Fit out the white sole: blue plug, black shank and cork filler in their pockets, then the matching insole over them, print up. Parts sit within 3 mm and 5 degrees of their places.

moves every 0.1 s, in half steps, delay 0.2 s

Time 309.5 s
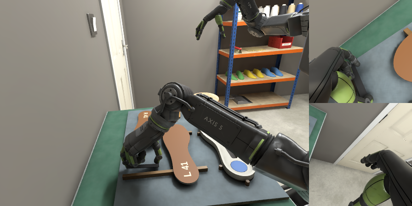C525 R568525481499600500404499529096t515488623i521606624m504606625r487607622l472604602e643520511 L485592348501600499599499511045t515494621i515412622m506457574r490460566l478461559e564560299

Lt498498500
Lt498497500
hold
hold
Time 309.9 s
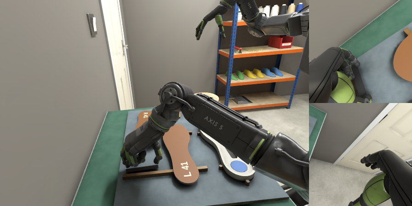C525 R568525481499600500404499529096t515488623i521606624m504606625r487607622l472604602e643520511 L485592348501600499599499511043t513492621i515412622m506457574r490460566l478461559e564560299

Lt499498500
hold
Lt499499500
Lt499500500
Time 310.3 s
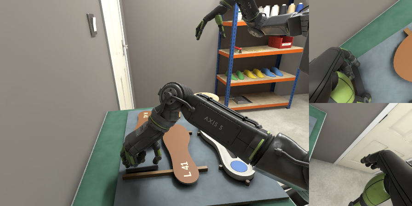C525 R568525481499600500404499529096t515488623i521606624m504606625r487607622l472604602e643520511 L485592348501600499599499511041t512490621i515412622m506457574r490460566l478461559e564560299

Lt499501500
L502498498t500504502i500493503
L502492498t501519503i500485502
L503486496t502519503i500486501
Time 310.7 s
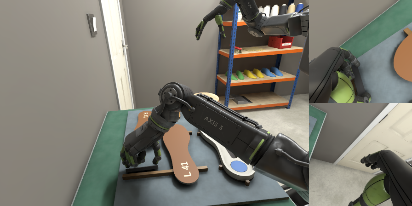C525 R568525481499600500404499529096t515488623i521606624m504606625r487607622l472604602e643520511 L485592348501600499599499511041t512490621i515411623m506457574r490460566l478461559e564560299

L501484494t503514501
L499486494t502506499
L500488492500502500500
L500492488500504502500
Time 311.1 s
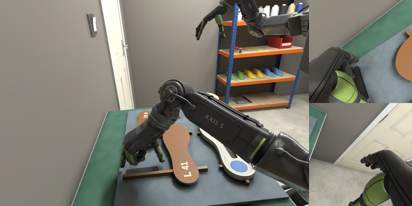C525 R568525481499600500404499529096t515488623i521606624m504606625r487607622l472604602e643520511 L485590347501600499599499511068t514509624i515396624m506457574r490460566l478461559e564559298

L501494486t500501500
L500496488500502500500
L502496490500502500500
L502496490
